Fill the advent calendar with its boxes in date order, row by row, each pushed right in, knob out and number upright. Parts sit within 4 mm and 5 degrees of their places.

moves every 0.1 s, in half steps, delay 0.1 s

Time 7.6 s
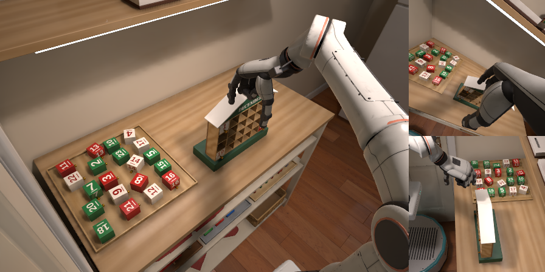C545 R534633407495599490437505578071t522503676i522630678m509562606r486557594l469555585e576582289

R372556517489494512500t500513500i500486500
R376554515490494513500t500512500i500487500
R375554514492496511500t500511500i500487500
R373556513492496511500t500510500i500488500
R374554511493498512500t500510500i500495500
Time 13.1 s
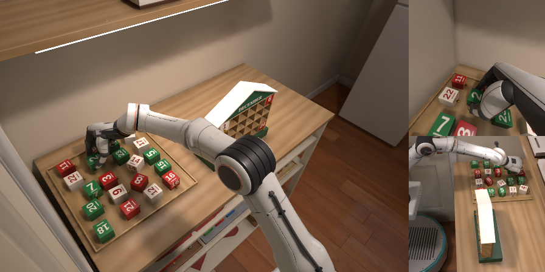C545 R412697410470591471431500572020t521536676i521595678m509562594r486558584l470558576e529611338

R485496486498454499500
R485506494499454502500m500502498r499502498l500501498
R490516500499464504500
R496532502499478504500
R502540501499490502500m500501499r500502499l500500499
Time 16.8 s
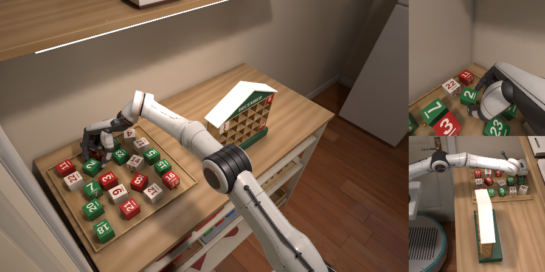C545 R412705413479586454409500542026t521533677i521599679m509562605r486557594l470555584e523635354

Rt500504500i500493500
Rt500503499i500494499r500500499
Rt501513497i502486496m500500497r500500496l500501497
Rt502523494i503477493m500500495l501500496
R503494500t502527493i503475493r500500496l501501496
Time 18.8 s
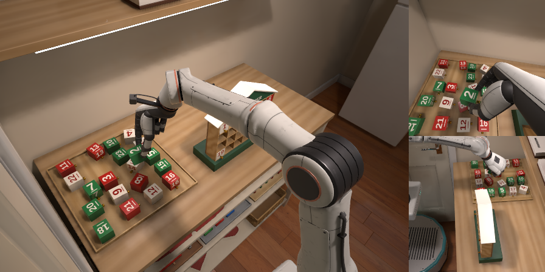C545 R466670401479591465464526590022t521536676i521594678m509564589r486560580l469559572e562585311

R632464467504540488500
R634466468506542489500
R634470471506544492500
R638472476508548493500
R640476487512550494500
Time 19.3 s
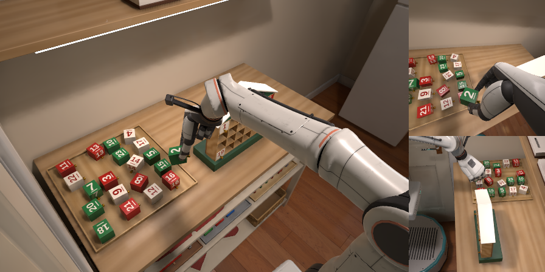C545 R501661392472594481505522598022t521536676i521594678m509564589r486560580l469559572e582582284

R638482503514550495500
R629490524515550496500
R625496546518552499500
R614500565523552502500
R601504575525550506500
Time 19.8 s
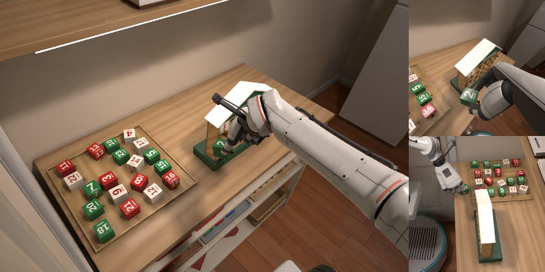C545 R536657399468594510550508587022t521536676i521594678m509564589r486560580l469559572e587586267

R574506578524544511500
R546508569523534512500
R517506548517522510500
R501502526510512507500
hold
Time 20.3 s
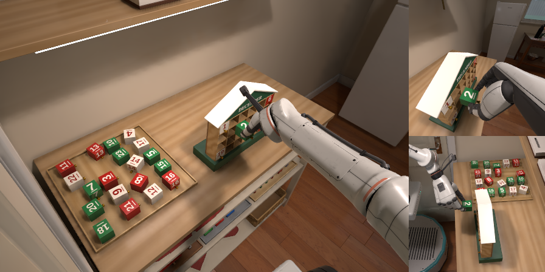C545 R549658416465586536573501569022t521536676i521594678m509564589r486560580l469559572e583585271

R499498504503502500500
R500500500
R500500500
R498500503500498500500
R489498512498496499500
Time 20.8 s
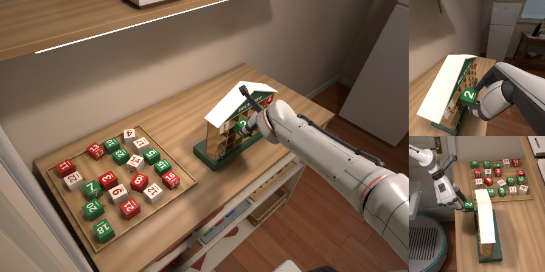C545 R549658417465585538574500568022t521536676i521594678m509564589r486560580l469559572e583584271

R484498515498496499500
R486498512
R491500508
R494500508
R493498510
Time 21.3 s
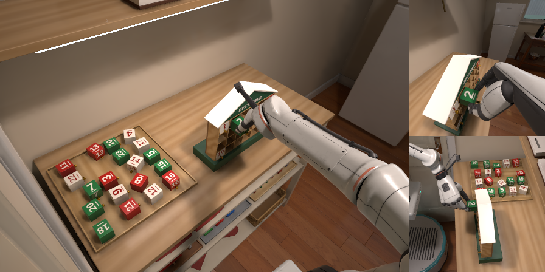C545 R546658420464586537572500569022t521536676i521594678m509564589r486560580l469559572e582583276

R491500508500502500500
R492502507500504500500
hold
hold
R497504500t504522494i504479494r500501499
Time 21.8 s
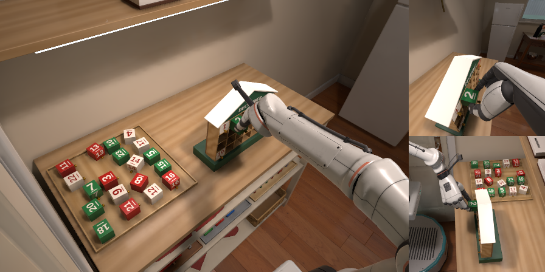C545 R545658422465586537573500568022t519536676i521595678m509564589r486560580l469559572e582583277

R498502499t502509498i502491498
R501502498t500499500i499500500r500499500
R504500495500502500500i499500500r500499500
R511502488496510505500t500498500i500501500
R519502482494518511500t499498500i500502500
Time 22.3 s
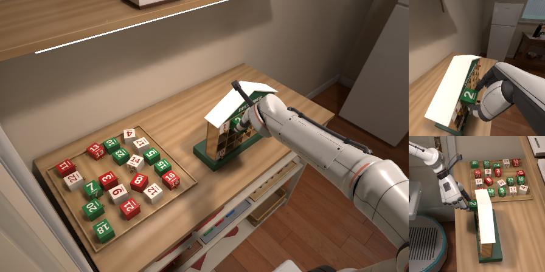C545 R546658420465586538575502566025t519534676i521597678m509564589r486560580l469559572e582583276

R524498478492526517500t500496500i500504500m500500501r500500501l500500501
R523492480490534520500t501491500i500510500m500499507r500499502l500499502
R517482490487546528500t502487500i501514500m500499508r500498508l501497508
R510476500483556532500t502484500i501517500m500500508r500498506l501498505
R507472508481560536500t501485500i500515500m500500508l502497505
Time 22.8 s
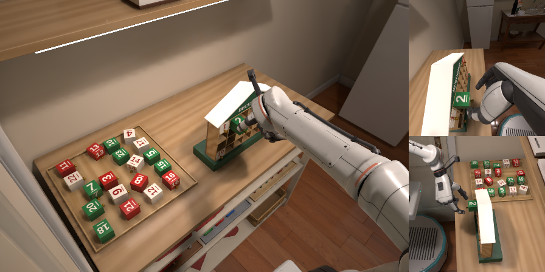C545 R550655417461581544591526533047t521519676i521613678m509563597r486558586l469556578e582583277

R504472508480562537500m500499507r500500503l501498504
R504472508478564539500t500496500m500499505
R504470508478564539500r499500503
R506470509480564540500r499500503l500500502
R506470509480564540500r500500503l500501502
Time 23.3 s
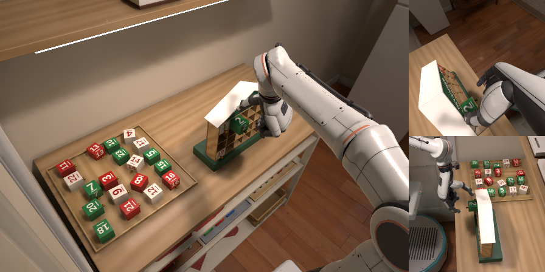C545 R552647419462576554577558472061t521510676i521622678m509562605r486557591l470554583e576582291

R504470508481562538500m500500501r500500503
R504470508482560537500
R502474507485552534500
R501480508487542528500
R494492518491528518500
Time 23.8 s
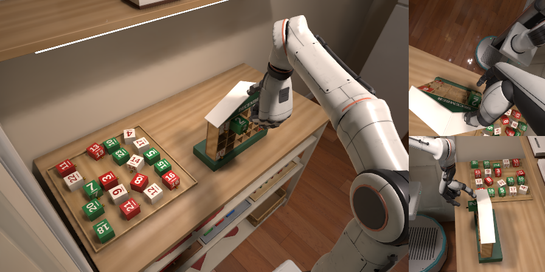C545 R553640422469573561530568433061t521510676i521622678m509562606r486557593l469555584e574582301

R486508529496514509500
R483514532499506504500
R485512526
R492506514
hold
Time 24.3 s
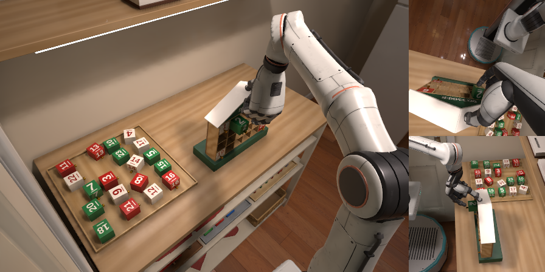C545 R549643429470574561523567430061t521510676i521622678m509562606r486557593l469555584e573583309

hold
hold
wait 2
R500500497
hold
hold
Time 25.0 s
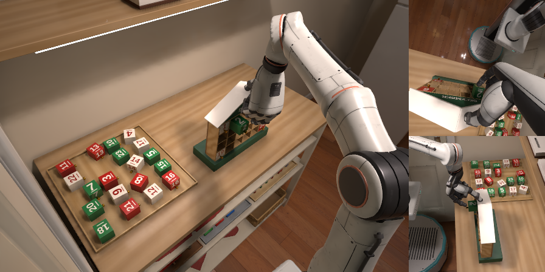C545 R549643429470573561523568430061t521510676i521622678m509562606r486557593l469555584e573583309

hold
R498510503498506503500
R497522508494512508500
R499528504497512510500
R503526500500512513500
R500526503504514515500t504504501
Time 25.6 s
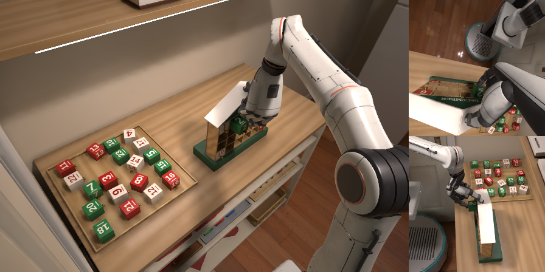C545 R549646429470572563513568428065t517505676i521622678m509562606r486557593l469555584e574583309

R496522509507514518500t507507502
R490518513507514518500t511509502i500499500
R487514518510514517500t513510502
R483518520514516518500t515511501i498493500
R482522517518520523500t516511501i498490500
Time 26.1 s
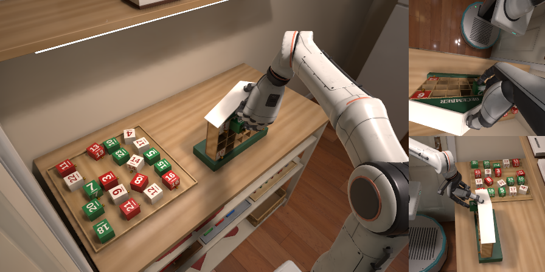C545 R547647431469560573496576435069t513506676i523630678m509562606r486557593l469555584e575582301

R484524515518520526500t517512501i497488500
R488522516516518525500t518513501i497488500
R491518516511514518500t518513501i497488501
R493516512505512514500t519514501i497489501
Rt520515501i498490501
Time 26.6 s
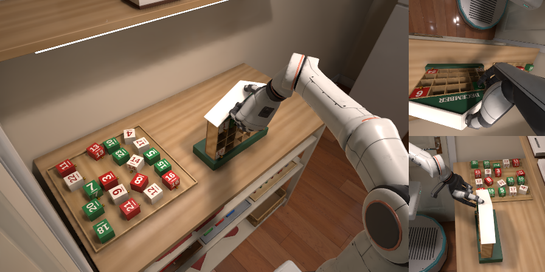C545 R544649433471543585477584450066t516506676i522625678m509562606r486557593l469555584e576582292

R500512507498504506500t520516501i498490500
R504504505495496496500t521517501
R508494499490490487500t521518500
R512476487494490485500t518518500i499495500
R515464476500492487500i500504500
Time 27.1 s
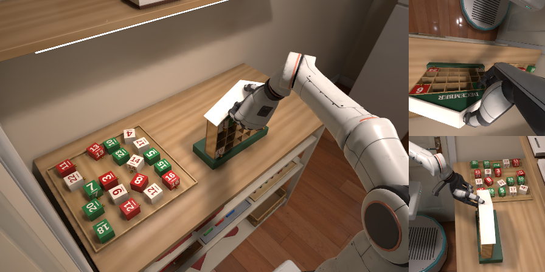C545 R543647433469547583486584448057t526510677i520615678m509562606r486557593l469555584e576582293

R513470480500496493500t508512499i501508500
Rt503503500
Rt488490500i501504500
R500500500t485487500
Rt487489500
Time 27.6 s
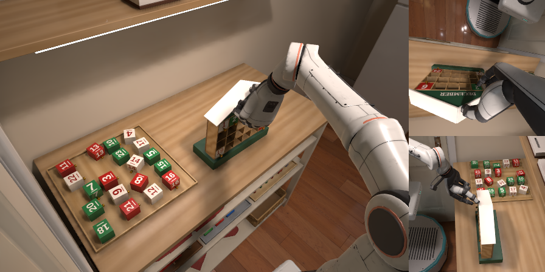C545 R545643430469548582492585448053t531518677i521623678m509562606r486557593l469555584e576582291

Rt494501500
R506494489t498510500i500495500
R512488477t499512500i500489500
R517486468502492494500t500511500i500489500
R516492465505482486500t500509500i500488500
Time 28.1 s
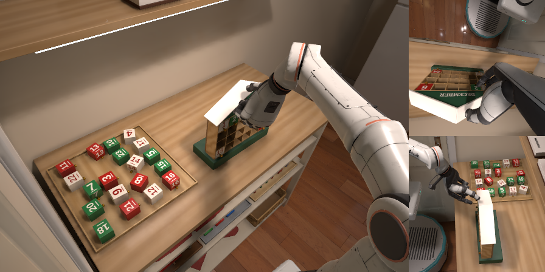C545 R547641427469548582493585448044t521522677i521615678m509562606r486557593l469555584e577582286

R499500462508464479500t500499500i500498500
R474508458512446474500t500506499i501492499m500500498r500500498l501500499
R452516454514436471500t500501500i500496500m499500500r500500501l501500500
R438518456514434471500t500504500i500495500r500500501
R425518456514432475500t501513498i501486498m500500497r500500498l500501498
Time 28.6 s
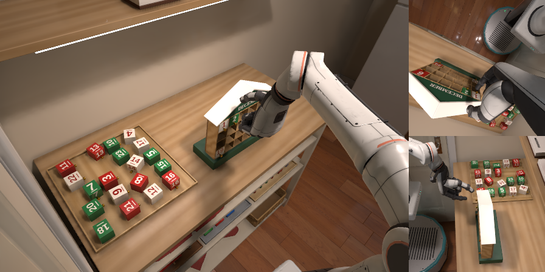C545 R539643415445549568533587464032t521529676i522604678m509562605r486557593l470555584e579583278

R420520457514432478500t500504499i500495499m501500500r500500499l500501500
R411522459517428480500t499497500i499503500m500500501r500500501l500500501
R409520465520428483500
R406522469521428486500t500496501
R402524471521430488500
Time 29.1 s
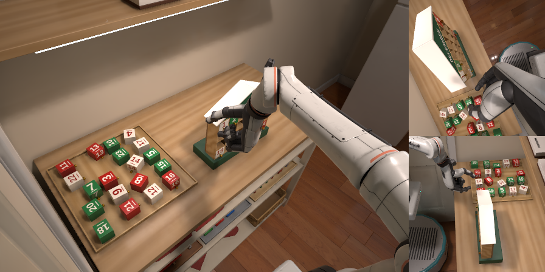C545 R515649402422554531560580510030t521531676i521603678m509562605r486557594l470556585e582583278

R400526480523430490500
R401530489526430492500
R403536500528430493500
R402540507530432497500
R403544513531434498500
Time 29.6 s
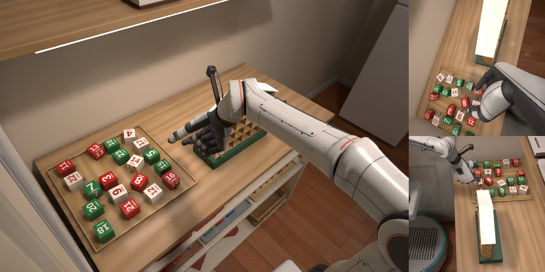C545 R487658397421561490542565563031t521530677i521603678m509562605r486557594l470556585e576582292

R404548515534434498500
R401554516536436499500
R398558516536438502500
R399562515538438503500
R405560514538442503500
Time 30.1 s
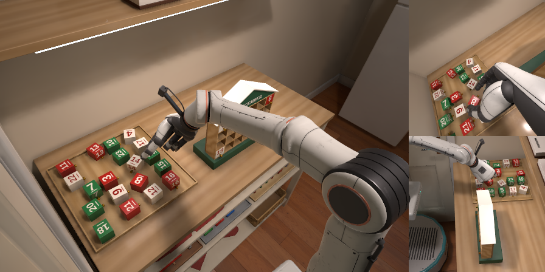C545 R460674399439571464492539592031t521530677i521603678m509562605r486557594l470556585e562585312

R406562512539446504500
R414560508538450506500
R426558505536454505500
R446550502532462504500
R467536500524472505500
